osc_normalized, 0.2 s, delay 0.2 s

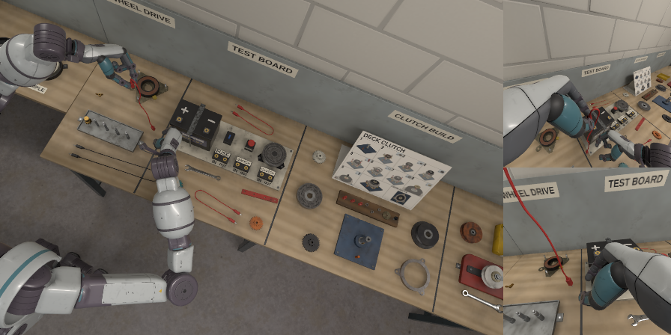R 742 -230 173, 12 57 -81, 98 -20 0, 15, tips 21 33 153, 23 83 155, 9 55 93. L 763 -129 496, -12 -58 -81, -98 20 0, 0, tips 23 -45 153, 25 -71 155, 9 -56 79. Base. Camera 310 -638 1585, 34 1 -94, 45 -88 15

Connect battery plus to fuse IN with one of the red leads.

[0.019, 0.024, -0.012, -0.014, -0.001, 0.000, 0.73, 0.000, 0.000, 0.000, 0.000, 0.000, 0.000, 0.000, 0.000, 0.000, 0.000, 0.000, 0.000, 0.000, 0.000, 0.000, 1.00, 0.000, 0.000, 0.000, 0.000, 0.000, 0.000, 0.000, 0.000, 0.000, 0.000, 0.000, 0.000]
